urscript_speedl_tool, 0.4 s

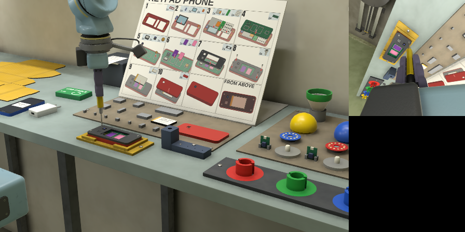R -169 319 1065, 0 100 -1, -20 1 98, 12. Base. Camera 421, -1 34 94, 100 2 0

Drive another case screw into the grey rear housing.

speedl(in_tool([0.000, 0.000, 0.016, 0.00, 0.00, 0.00]), a=5)
rq_move(255)
set_base([0.000, 0.000, 0.000])
